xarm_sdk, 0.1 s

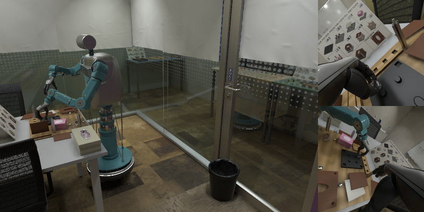R 418 -248 949, 0 0 -100, 71 71 0, 96, tips 15 -20 119, 21 113 120, 4 114 121. L 524 37 815, 0 0 -100, -100 2 0, 16, tips 16 -31 124, 23 -60 125, 6 -63 125. Base. Camera 530 2005 1517, -45 -82 -34, -87 49 -2
right.set_servo_cartesian([417.5, -248.2, 949.1, 179.9, -0.2, 135.0])
right.set_gripper_position(850)
right.move_thumb(15.4, -19.8, 118.9)
right.move_index(20.6, 113.5, 119.5)
right.move_middle(3.9, 113.8, 121.1)
left.set_servo_cartesian([524.3, 37.4, 815.5, 180.0, -0.2, -91.2])
left.set_gripper_position(139)
left.move_thumb(15.7, -31.0, 123.8)
left.move_index(23.5, -60.0, 125.3)
left.move_middle(5.9, -63.3, 124.8)
base.move(0.0, 0.0, 0.0)

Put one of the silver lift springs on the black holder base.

right.set_servo_cartesian([417.5, -248.2, 949.2, 179.8, -0.3, 135.0])
right.move_thumb(15.5, -20.2, 118.7)
right.move_index(21.0, 113.9, 119.5)
left.set_servo_cartesian([510.9, -0.2, 820.9, 179.6, 0.0, -89.7])
left.set_gripper_position(10)
left.move_thumb(16.5, -41.6, 120.7)
left.move_index(22.5, -54.6, 123.0)
left.move_middle(6.1, -57.8, 122.8)
